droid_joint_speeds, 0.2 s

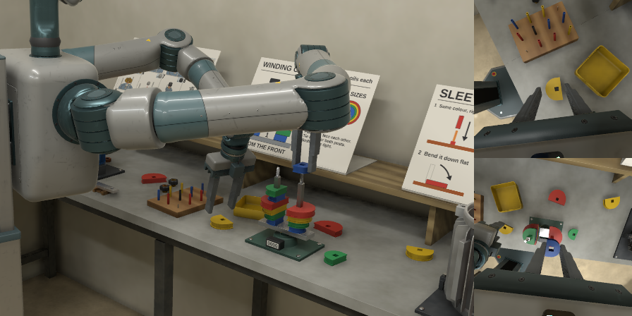R joints 103 48 -94 103 -80 94 -139, 595 -278 226, 0 0 -100, 26 -97 0, 35. L joints 101 -4 -115 95 99 -80 0, 513 -48 59, 3 29 -96, 100 -8 0, 60. Torso joints 673. Base. Camera -483 -1404 707, 58 76 -29, 80 -60 5

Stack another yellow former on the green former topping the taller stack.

[-0.07, 0.00, -0.02, 0.01, -0.05, -0.06, -0.04, 1.00, -0.19, -0.06, -0.12, -0.09, -0.16, 0.10, 0.03, 0.53, -0.001, 0.000, 0.000, 0.00]
